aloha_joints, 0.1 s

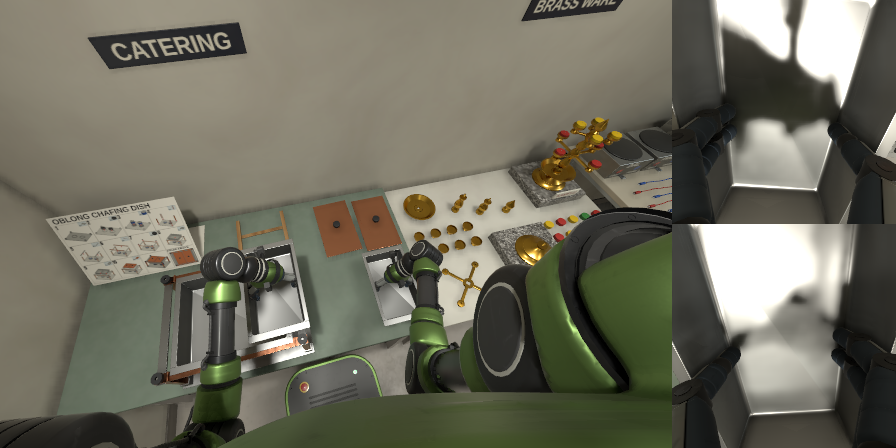R joints 28 -6 84 35 -97 62, 368 -302 68, 0 0 -100, -2 -100 0, 95, tips 0 -55 147, 12 57 148, -12 58 148. L joints -10 -9 119 40 -98 111, 391 91 260, 1 -1 -100, 1 -100 1, 95, tips 0 55 147, 12 -57 147, -12 -57 147. Torso joints 835. Base. Camera 100 -18 1026, 51 -13 -85, -25 -97 0
[-0.182, -0.160, 2.084, 0.699, -1.714, 1.939, 0.76, 0.000, 0.055, 0.147, 0.012, -0.057, 0.147, -0.012, -0.057, 0.147, 0.485, -0.111, 1.473, 0.613, -1.693, 1.077, 0.76, 0.000, -0.055, 0.147, 0.012, 0.057, 0.148, -0.012, 0.058, 0.148, 0.835, 0.000, 0.000, 0.000]

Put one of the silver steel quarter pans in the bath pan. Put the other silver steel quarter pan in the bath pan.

[0.007, -0.184, 2.043, 0.721, -1.784, 1.757, 1.00, 0.000, 0.092, 0.133, 0.012, -0.090, 0.134, -0.012, -0.090, 0.133, 0.484, -0.112, 1.477, 0.613, -1.695, 1.079, 1.00, 0.000, -0.091, 0.133, 0.012, 0.091, 0.133, -0.012, 0.092, 0.133, 0.835, 0.000, 0.000, 0.000]
